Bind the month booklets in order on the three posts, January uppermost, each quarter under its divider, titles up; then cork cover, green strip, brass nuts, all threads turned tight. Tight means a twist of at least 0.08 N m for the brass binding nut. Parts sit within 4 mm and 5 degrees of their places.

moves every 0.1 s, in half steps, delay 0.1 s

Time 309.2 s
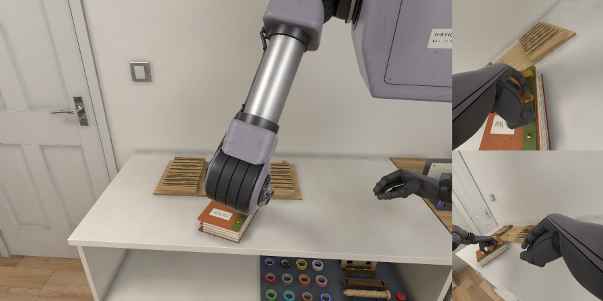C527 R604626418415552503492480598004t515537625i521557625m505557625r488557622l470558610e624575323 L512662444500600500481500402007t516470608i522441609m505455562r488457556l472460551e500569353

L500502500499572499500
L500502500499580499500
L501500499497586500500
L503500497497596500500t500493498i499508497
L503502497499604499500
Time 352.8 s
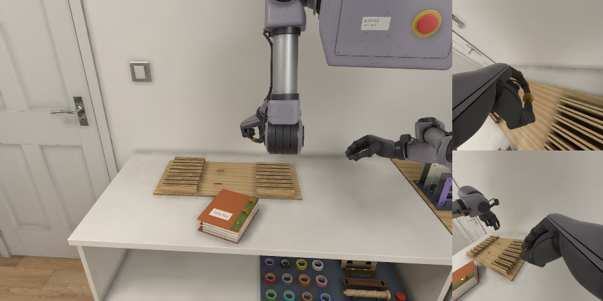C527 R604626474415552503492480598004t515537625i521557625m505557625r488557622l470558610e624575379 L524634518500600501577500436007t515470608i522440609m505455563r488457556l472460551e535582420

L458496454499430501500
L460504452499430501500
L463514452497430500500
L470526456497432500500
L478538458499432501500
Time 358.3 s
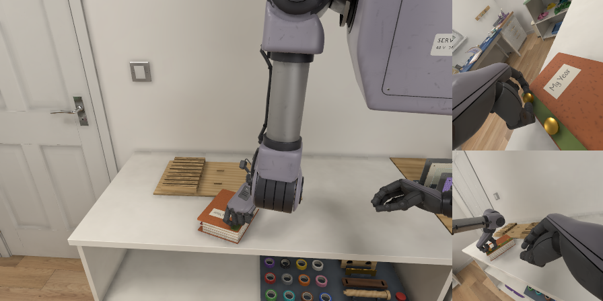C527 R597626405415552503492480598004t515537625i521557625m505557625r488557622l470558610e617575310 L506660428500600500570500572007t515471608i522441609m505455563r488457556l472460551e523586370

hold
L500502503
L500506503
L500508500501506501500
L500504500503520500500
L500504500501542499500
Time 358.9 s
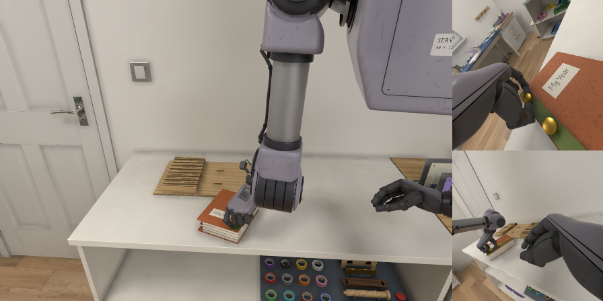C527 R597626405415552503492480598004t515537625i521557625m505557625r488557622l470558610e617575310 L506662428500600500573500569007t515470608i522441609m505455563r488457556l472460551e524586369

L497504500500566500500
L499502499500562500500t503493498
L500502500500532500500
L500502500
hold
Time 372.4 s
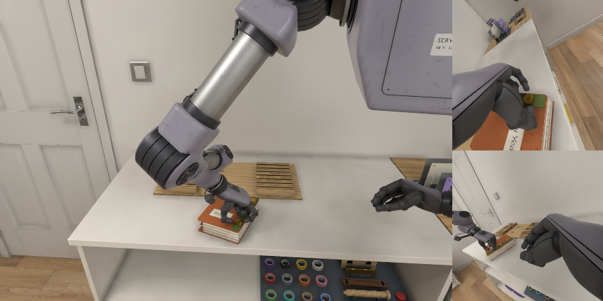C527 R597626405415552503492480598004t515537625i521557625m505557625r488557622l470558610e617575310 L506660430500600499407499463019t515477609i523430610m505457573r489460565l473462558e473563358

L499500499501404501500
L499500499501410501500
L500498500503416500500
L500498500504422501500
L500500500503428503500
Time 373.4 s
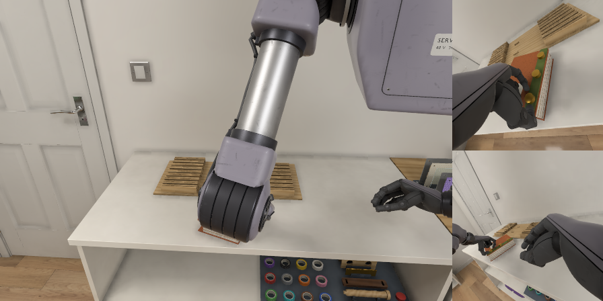C527 R597626405415552503492480598004t515537625i521557625m505557625r488557622l470558610e617575310 L505660429501600499538499408018t515476609i523430610m505457574r489460566l473463559e507573337

L501500499501394501500
L501500499499396501500
L503500497499396501500
L504500498499396501500
L504500498497394500500
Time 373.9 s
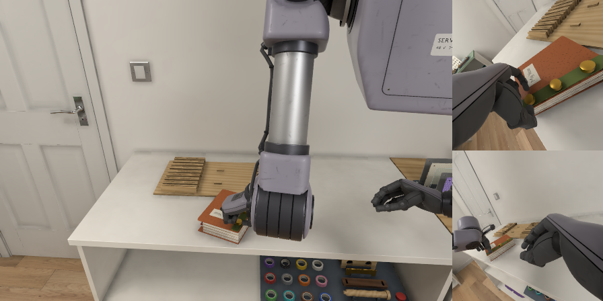C527 R597626405415552503492480598004t515537625i521557625m505557625r488557622l470558610e617575310 L505660428501600501596499471018t515476609i523430610m505457574r489460566l473463559e522580345

L503500500497396500500
L503500500497400500500
L504500501497414500500
L504500501496434499500
L503500500496462499500
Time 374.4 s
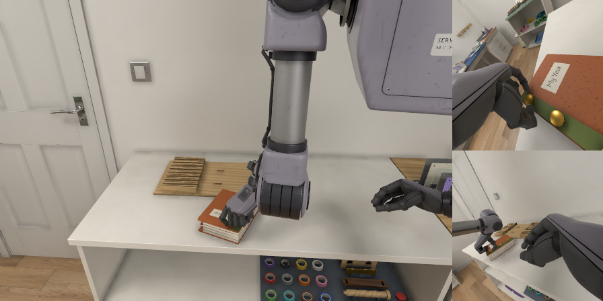C527 R597626405415552503492480598004t515537625i521557625m505557625r488557622l470558610e617575310 L506660428500600501581499559018t515476609i523430610m505457574r489460566l473463559e524586366

hold
hold
L501502499i500501500
L503506500501500499500t500497500i499505500
L503506500t500496500
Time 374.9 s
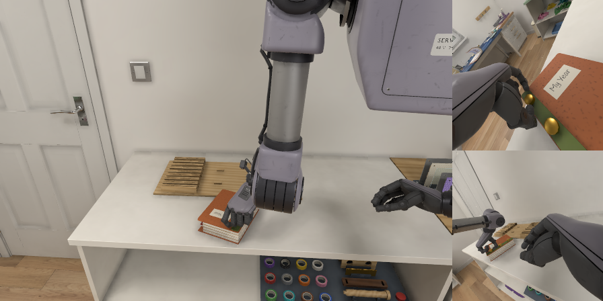C527 R597626405415552503492480598004t515537625i521557625m505557625r488557622l470558610e617575310 L507660428500600500570500572017t515476609i523431610m505457574r489460566l473463559e523586370

Li499505500
L500502500i499505500
Lt500498500i499505500
Lt500498500i499505500
Lt500497500i500501500
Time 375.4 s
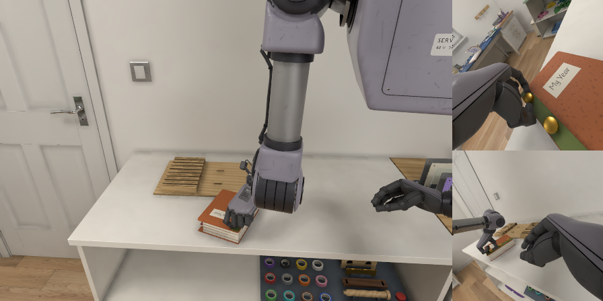C527 R597626405415552503492480598004t515537625i521557625m505557625r488557622l470558610e617575310 L507661428501600500570499572008t515471609i522439610m505457574r489460566l473463559e523586370

L500500500t501499499i500503498
Lt501494497i499507496m500500498r500500498l500500498
Lt501490495i499512493m500500497r500500497
L500500500500504500500t501489495m500500497l500500497
L499498501500520500500t501490496i499511495m500500497r500500497
L499498501500542500500t502494498i500507497m500500497r500500497l500500498
L499498501501570501500t502496499i499506498m500500497l500500498
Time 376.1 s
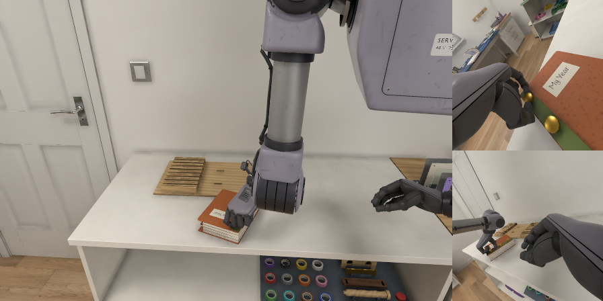C527 R597626405415552503492480598004t515537625i521557625m505557625r488557622l470558610e617575310 L507661428501600500577499564006t514470608i522441609m505457570r489460562l473463556e524586367

L497500503501592501500m500500497r500500497l500500498
L497500503501602501500t502494498m500500497l500500498
L497500503501604499500t502493497i499508496m500500497r500499497l500499498
L499500501501606499500t502491497i499509495m500500497l500499498
L499500504503602500500t502490496i499510494r500499498l500499498
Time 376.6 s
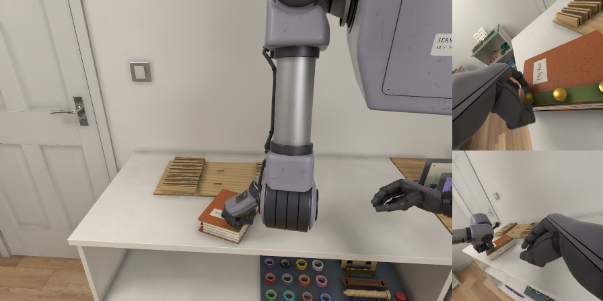C527 R597626405415552503492480598004t515537625i521557625m505557625r488557622l470558610e617575310 L506661428501600499599499490007t515470608i522441610m505457566r489460558l473462554e524582350

L500500503503606500500t502489496i499511494m500499498r500499499
L500500503501606499500t502488495i499512493r500499499l500499499
L500500503501604499500m500499499r500499499
L500498503503602497500m500499499r500499499l500499499
L501498501501590496500l500499499
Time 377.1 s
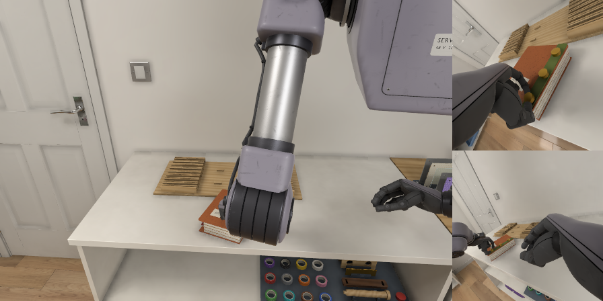C527 R597626405415552503492480598004t515537625i521557625m505557625r488557622l470558610e617575310 L506662429499600499539500408006t514469608i522441609m505456563r488458556l472461551e504572337

L500498500501576499500
L499498501501570499500
L499500501499568499500
L499498501500572500500
L501498501500576500500
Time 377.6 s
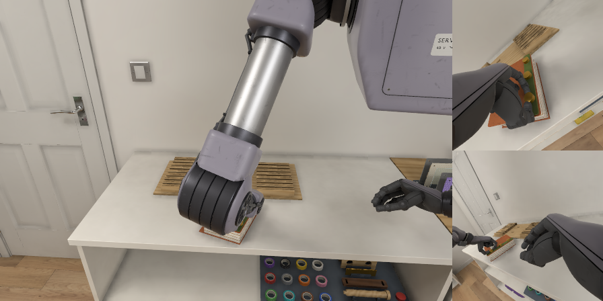C527 R597626405415552503492480598004t515537625i521557625m505557625r488557622l470558610e617575310 L506662430500600500470500405006t514469608i522441609m505455562r488457556l472460550e489567341

L504500498499580499500t504489496i499513493
L506498500499588499500t501494499i499507498
L503498500499598499500
L503500497497602497500t499504504i500495504m500502512r500503511l501503509
L504500496497604497500t499501503
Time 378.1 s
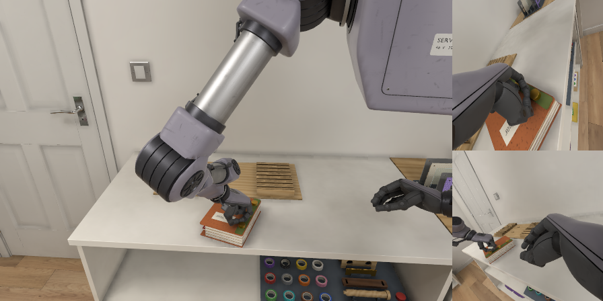C527 R597626405415552503492480598004t515537625i521557625m505557625r488557622l470558610e617575310 L506661430499600501414500448000t516460606i521450606m505455562r488457556l472460550e475564355

L503500494497588500500t500498502
L501500496497546500500i500497501m500499503
Lt500499499i500500501
Lt501496498i500506498m500500498r500500498l500499499
L500502497500500500500t501492495i499510495m500500497r500500497l500500497
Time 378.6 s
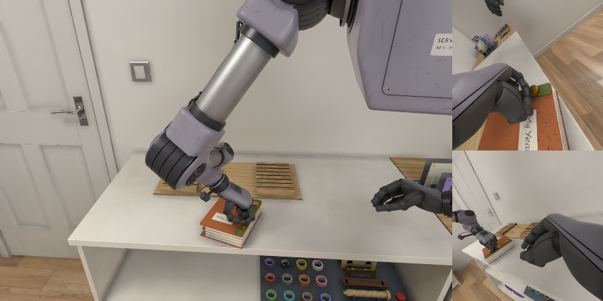C527 R597626405415552503492480598004t515537625i521557625m505557625r488557622l470558610e617575310 L507661430500600500400500506000t516459608i522446609m505456574r489460566l473463559e476568368

Lt502489494i499511493m500500497r500500497
L497500497t501492496i499508495m500500497r500500497l500500497
Lt501497499i500504498m500500497r500500497l500500498
L499500499500500500500t501500501i500501500m500500497r500500497l500500498
Lt500501501m500500497r500500497l500499498
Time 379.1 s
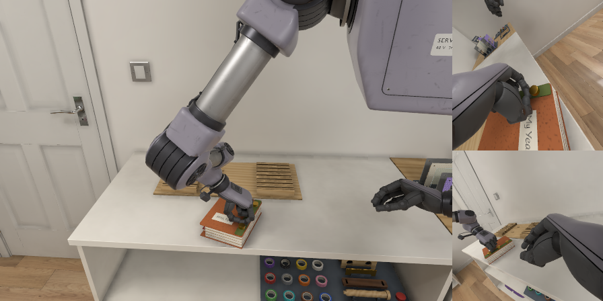C527 R597626405415552503492480598004t515537625i521557625m505557625r488557622l470558610e617575310 L507661430501600500400501506000t515457607i521448609m505456569r489460562l473463555e476568368

Li500501499m500500497r500499498
Lt500500499m500500499
Lr500499500l500499500
Lm500500501r500499501l500500501
L500494500t500504501i500496500m500500503r500500502l500500502
L500486500t500512503i501488501m500500505r500501505l500501504
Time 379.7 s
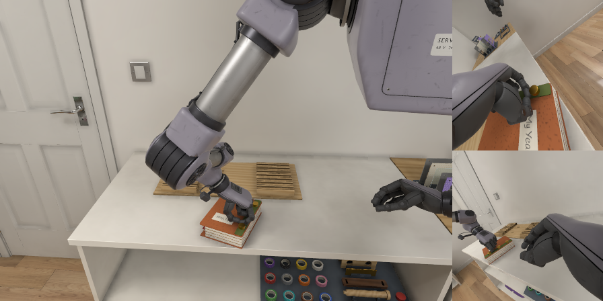C527 R597626405415552503492480598004t515537625i521557625m505557625r488557622l470558610e617575310 L507661430501600500400501506000t515459607i521448609m505456567r488459560l473461554e476568368

L500482500t501516501i502483501m500500506r500501505l500501505
L501484499500496500500t500515500i501485500m500500505r500501505
L501490496500476500500i501492500
L501496493500456500500r500500501
L501500487500440500500
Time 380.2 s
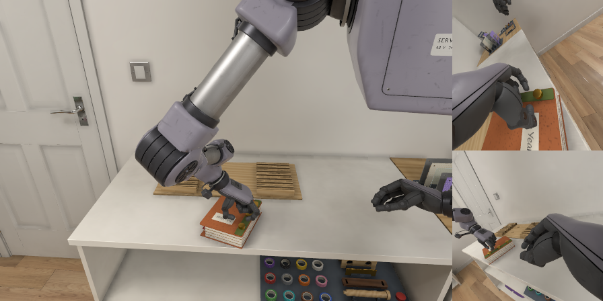C527 R597626405415552503492480598004t515537625i521557625m505557625r488557622l470558610e617575310 L507657429500600500400500493018t515477608i523430609m505457574r489460566l473462559e472565366

L502500489500430500500
L502500486500426500500
L502498486503428500500
L502498489503440500500
L502502491501454501500
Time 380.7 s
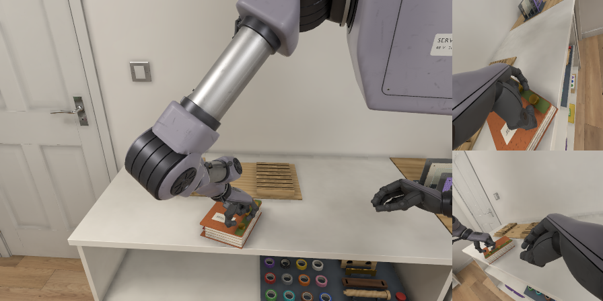C527 R597626405415552503492480598004t515537625i521557625m505557625r488557622l470558610e617575310 L508657426501600500424500435019t515477608i523430610m505457574r489460566l473462560e474561350

L503508497501472501500
L503514497500486500500
L500514500
L499510501
L499506499
